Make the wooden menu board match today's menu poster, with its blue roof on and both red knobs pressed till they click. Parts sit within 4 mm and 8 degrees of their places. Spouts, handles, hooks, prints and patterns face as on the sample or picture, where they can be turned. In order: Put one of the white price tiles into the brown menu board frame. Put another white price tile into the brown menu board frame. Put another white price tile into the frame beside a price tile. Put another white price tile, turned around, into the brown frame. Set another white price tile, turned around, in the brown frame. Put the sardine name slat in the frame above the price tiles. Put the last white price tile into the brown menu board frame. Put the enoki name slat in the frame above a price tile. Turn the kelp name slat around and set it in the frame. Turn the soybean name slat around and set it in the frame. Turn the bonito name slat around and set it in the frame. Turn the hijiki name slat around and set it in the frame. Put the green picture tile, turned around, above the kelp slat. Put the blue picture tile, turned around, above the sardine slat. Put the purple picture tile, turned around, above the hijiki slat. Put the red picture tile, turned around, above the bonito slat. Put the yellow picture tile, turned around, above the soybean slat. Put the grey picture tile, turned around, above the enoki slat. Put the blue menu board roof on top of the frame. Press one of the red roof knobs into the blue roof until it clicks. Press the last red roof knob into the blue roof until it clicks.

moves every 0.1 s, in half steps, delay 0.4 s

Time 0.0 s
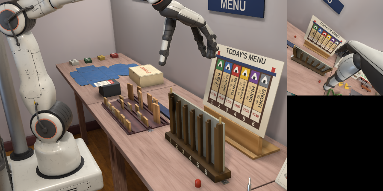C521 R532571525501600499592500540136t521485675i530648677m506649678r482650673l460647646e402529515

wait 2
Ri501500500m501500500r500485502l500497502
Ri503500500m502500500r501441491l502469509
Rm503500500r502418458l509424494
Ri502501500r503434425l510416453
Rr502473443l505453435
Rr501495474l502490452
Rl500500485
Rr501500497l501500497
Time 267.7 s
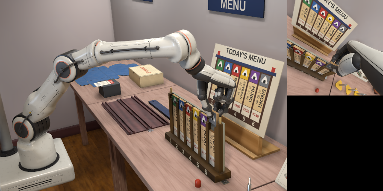C521 R555622520501600500593499537005t521553676i533578678m508579677r485560579l469559572e432578543

hold
Rt501511497i499494498m500495498
R497500501t500504499i500498499m500498499
Rt500499500i500501500m500501500
Rt500499500i500502500
Rt500499500i500502500m500502500
Rt500498499i500503500m500503500
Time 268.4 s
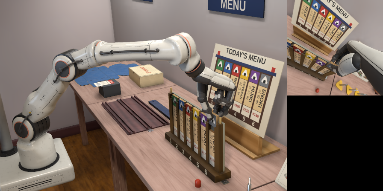C521 R554624520501600500593499537005t521553676i533578678m508579677r485560579l469559572e431577543

Rt500495499i500507500m500507500r500499502l500499502
Rt501492500i500510500m500512501r501496504
Rm500512501r500498508l501497507
Rm500504500r500499506l501499504
Rt500499500m500499500r500500504l501498507
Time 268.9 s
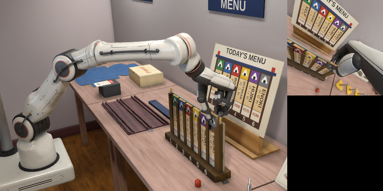C521 R554624520501600500593499537010t521550677i533581678m508581677r485560579l469559572e431577543

R495484504t500495500i500505500m500503500r500500503l501499506
R493464508t500489500i500511500m501509500r500500503l501499505
R483456530500500500500t500487500i500513500m500513500r500500503
R469466563r500500503
R458476591m500504500r500500503
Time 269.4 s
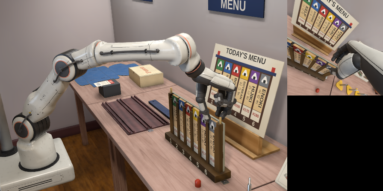C521 R555624520501600500593499537028t521542676i533591678m508592678r486557588l469557579e431577543

R453484600t500498500
R453490600
R453490600
R453490600
R453490600
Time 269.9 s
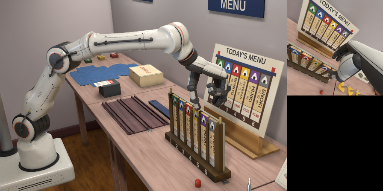C521 R549616532501600501593499537055t521529676i533605678m509605678r486557593l470555584e424570550

R453490600
R454488598500498500500
R454490598
R454490598
R456490599
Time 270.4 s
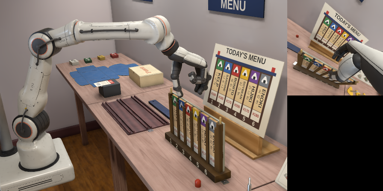C521 R537614559501600500593499537056t521528676i533605678m509605678r486557594l470556584e406559561

R457492597
R459500598
R460506601502498501500
R465518600
R473528597
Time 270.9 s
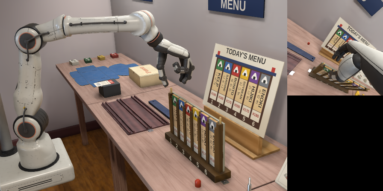C521 R524611589502600500593499538056t521528676i533605678m509605678r486557594l470556584e390555568

R479542596
R485554592
R493564583
R499572575
R505580569501498498500
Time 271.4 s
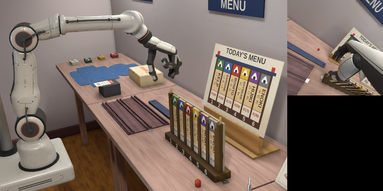C521 R515616617501600500592499538056t521528676i533605678m509605678r486557594l470556584e387554570

R511584563
R513586558
R514588556
R515588554
R516586553
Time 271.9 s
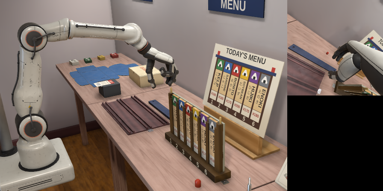C521 R515633637501600500592499539057t521528676i533605678m509605678r486557594l470556584e393555575

R514574545
R511556534
R505532519
R502512505
hold
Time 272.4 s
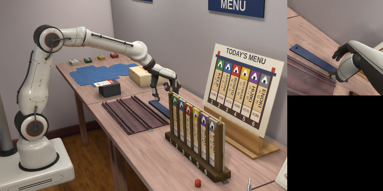C521 R519657654501600500592499539057t521528676i533605678m509605678r486557594l470556584e405560585

hold
hold
hold
hold
R503498495
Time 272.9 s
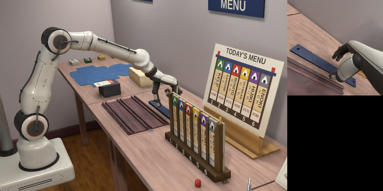C521 R520666659502600500592498539057t521528676i533605678m509605678r486557594l470556584e410563589

hold
R500498496
hold
R499498497
hold
R499510497
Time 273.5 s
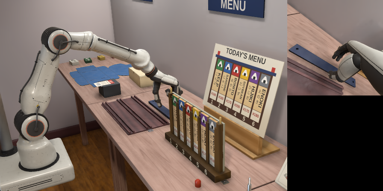C521 R521666658502600500592498539057t521528676i533605678m509605678r486557594l470556584e410563589

R498526499
R498538499
R498538499t500501500i500499500m500499500
R499534497t500505500i500495500m500495500
R499530497
R499520497t500504500i500495500m500495500
R498508499t500503500i500496500m500495500
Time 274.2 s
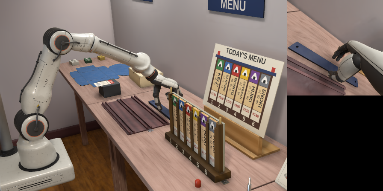C521 R521671658502600500592499539057t521528676i533605678m509605678r486557594l470556584e412564590

Rt500503500i500496500m500495500
R498502499t500504500i500496500m500495500
Rt500504500i500495500m500495500
R499502497t501500500i500499500m500501500
Rt501510498i500497499m500497498r500500499l500500499
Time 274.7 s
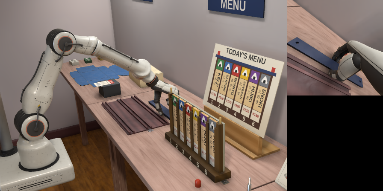C521 R521678658502600500592498539045t521533676i533598678m509598678r486557594l470556584e414566591

Rt502522495i499492498m500491497r500500496l500501497
Rt503533491i498486496m499485495r500500496l501501496
Rt503532491i498485496r500500496l501501496
Rt503533491i498484496m499484495r500500496l501501497
Rr500501496l501501497
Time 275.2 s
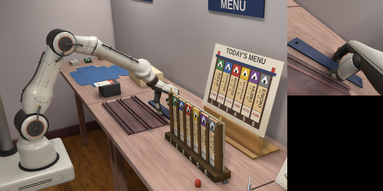C521 R521678658501600500592499539040t521534676i534595678m509595677r486557593l470556584e414566591

Rr500501496l500501497
R501488498
R501466498t503533490r499501496l500501497
R504438489
R507416474r500501497l500501497
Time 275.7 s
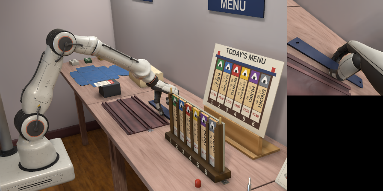C521 R521678658502600500592498539037t521535677i533594678m509594678r486558585l470558577e414566591

R508408461500498500500r500502498
R507404454
R508404449
R510400449499500502500r499501499
R510402446
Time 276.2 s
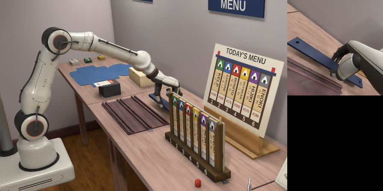C521 R522664655502600500592498539037t521536676i533594678m509594678r486559581l469559573e410563588

R511406444
R511412440
R512418433
R514426425
R516434422
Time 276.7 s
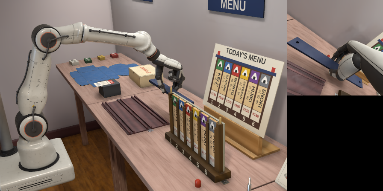C521 R524639641502600500592498540037t521536676i533594678m509594678r485561580l469559572e403559580

R518444418499500502500
R518456414
R519466412
R518474410
R518482410
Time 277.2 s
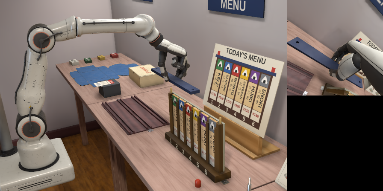C521 R529619622502600500592498540037t521536676i533594678m509594678r485561580l469559572e400557575

R520488410
R520494410
R519498412t502532490m500484493
R520498410
R519496412
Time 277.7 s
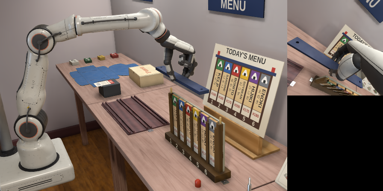C521 R534612598501600500592499540037t521536676i533594678m509594678r485561580l469559572e402557570

R519498412
R519498412
R517500413
R513502416
R500510434
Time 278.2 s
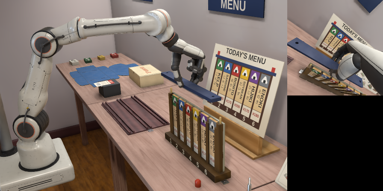C521 R540611574501600500592500540037t521536676i534594678m510594678r485561580l469559572e408559565

R486518460
R482514483
hold
R496500500
hold
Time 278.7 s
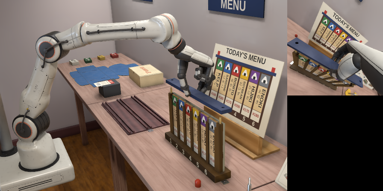C521 R543614553500600500592500540037t521536676i534594678m510594678r485561580l469559572e414563558

hold
hold
hold
R496496503
hold
hold
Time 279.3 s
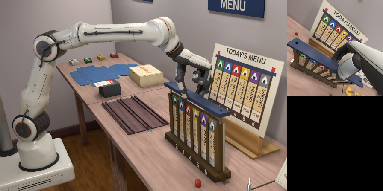C521 R541615551501600499592500540037t521536676i534594678m510594678r485561580l469559572e412562558

hold
R496502500501500498500
R497504498
R497504498
R497502501
R497500501
hold
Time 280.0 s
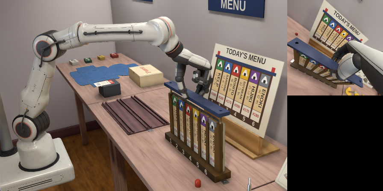C521 R541616552501600500592499540037t521536676i534594678m510594678r485561580l469559572e412561558

hold
R497498501500502500500
R497500501
R497502501
R498502499
hold
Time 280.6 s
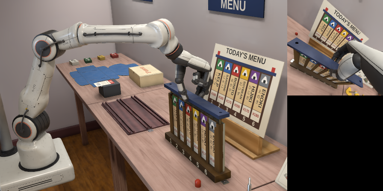C521 R541617552501600500592499540037t521536676i534594678m510594678r485561580l469559572e412561558

R499500502
R497500501
R496500500
R497500498
R497502501
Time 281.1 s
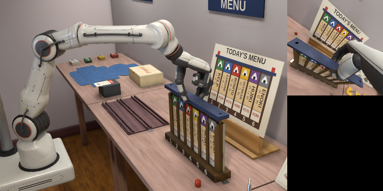C521 R541618551501600500592499539037t521536676i534594678m510594678r485561580l469559572e411561558

hold
hold
hold
R498502499
R498508499501500498500
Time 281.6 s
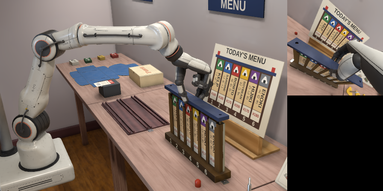C521 R541619552501600500592499539037t521536676i534594678m510594678r485561580l469559572e411561558

R498514499
R497514501
R497512501
R497508501t502524494i498488497m499488496
R497504501t501508499i499496499m500496499
Rt500499500i500501500m500501500
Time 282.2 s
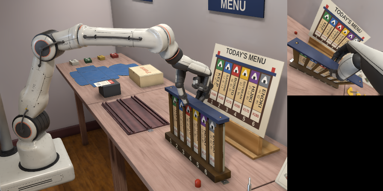C521 R541621551502600500592498539037t521536676i534594678m510594678r485561580l469559572e411561558

Rt500499500i500501500m500501500
Rt500499500i500502500m500502500
Rt500499500i500502500m500502500
Rt500495500i500506500m500506500r500499502l500499502
Rt500493500i500508500m500508500r501496504l500500504
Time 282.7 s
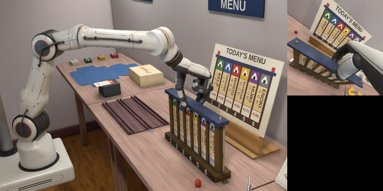C521 R541623552502600500592498539041t521533677i534596678m509596678r485561580l469559572e411561558

Rt500496500r500498508l500499505
Rr500499506l501497508
R497496501r500500504
R496478503500504500500r500500503l501498504
R491460511500510500500r500500503l501500502
R479458541500514500500r500500503l501500502
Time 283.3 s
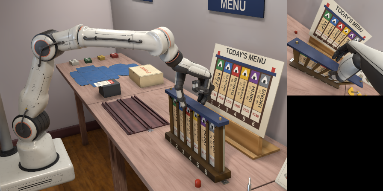C521 R541623552502600500592498539056t521527677i534604678m510604678r486557585l468559576e411561558

R466470573500516500500t500504500i500496500m499496500r500500504
R457478593497516501500t501506500i500494500m499494500
R455484596497514501500i500494500m500494500
R455486596500514500500t500505500i500494500m500494500
R455488596502514501500t500504500
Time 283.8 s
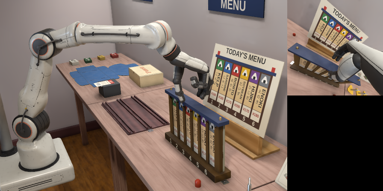C521 R539617555501600501594498533057t521527677i534605678m509605678r486557591l470556584e407560560

R456488595500514500500t500500499i500499500m500499500
R459490594500516500500t500505499i500497499m500497499r500500499l500500499
R462492596502516501500t500502500i500499500m500499500r500500499l501500500
R468500599501516503500t500502500i500498499m500498499
R477512599501518503500t500507499i500496499m500496499r500500497l500500497
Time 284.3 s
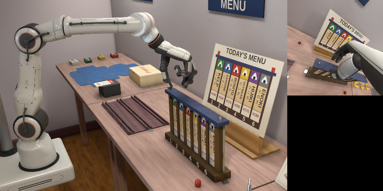C521 R528613581502600500598498519040t521535677i533596678m509596678r486557594l470556584e392555567

R488522599501520503500t500500501i500501500m500501500r500500501l500500501
R502534595502520501500t500498501
R513546592502520501500r500500502l500500502
R523556582500520500500
R535564572500518500500
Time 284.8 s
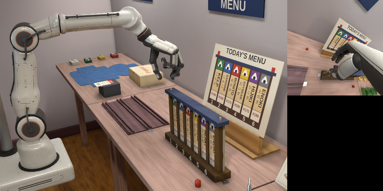C521 R519613608501600499600499502032t522539676i533592677m509593677r486557592l470556583e386554570

R541568562502518501500
R548570554503518499500
R551572552501516498500
R552572547501516498500
R553574548501516498500
